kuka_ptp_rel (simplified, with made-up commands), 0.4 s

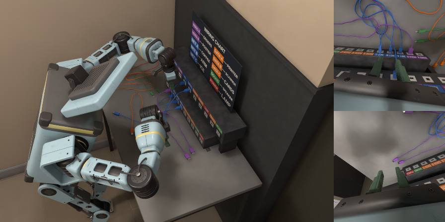R joints 130 37 -90 121 86 -89 86, 458 -123 204, 35 1 -94, 1 100 1, 34. L joints 122 48 -86 98 90 -96 55, 538 268 185, 13 3 -99, -9 100 2, 34. Torso joints 430. Base. Camera 320 -1017 1388, 10 67 -74, 99 -14 1

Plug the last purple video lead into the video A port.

R: PTP_REL {A1 -0.18, A2 -0.08, A3 -0.13, A4 0.00, A5 -0.14, A6 0.09, A7 0.08}
L: PTP_REL {A1 -0.89, A2 -9.25, A3 -1.16, A4 1.35, A5 -2.70, A6 5.31, A7 -12.64}
SET_torso({t1 1.0})
